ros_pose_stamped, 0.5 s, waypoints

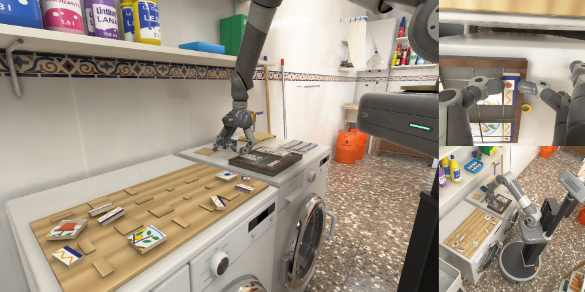R 391 -478 60, 3 -1 -100, 77 -63 3, 19, tips 0 -23 158, 30 100 175, 0 19 160, -30 95 176. Base. Camera 425 402 324, 5 -96 -27, -100 -4 -1
pose: {position: {x: 0.3906, y: -0.4778, z: 0.0600}, orientation: {x: 0.904, y: 0.428, z: 0.013, w: 0.010}}
gripper: {position: 0.0190}
thumb: {thumb_x: 0.0000, thumb_y: -0.0231, thumb_z: 0.1581}
index: {index_x: 0.0303, index_y: 0.0999, index_z: 0.1746}
middle: {middle_x: 0.0000, middle_y: 0.0191, middle_z: 0.1603}
ring: {ring_x: -0.0303, ring_y: 0.0950, ring_z: 0.1764}
base: {forward: 0.0000, left: 0.0000, turn_left: 0.000}

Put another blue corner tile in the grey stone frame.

pose: {position: {x: 0.3890, y: -0.4813, z: 0.0448}, orientation: {x: 0.904, y: 0.427, z: 0.013, w: 0.012}}
gripper: {position: 0.0043}
thumb: {thumb_x: 0.0000, thumb_y: -0.0164, thumb_z: 0.1549}
index: {index_x: 0.0303, index_y: 0.0997, index_z: 0.1748}
middle: {middle_x: 0.0000, middle_y: 0.0091, middle_z: 0.1549}
ring: {ring_x: -0.0303, ring_y: 0.0949, ring_z: 0.1765}
base: {forward: -0.0007, left: 0.0000, turn_left: 0.000}
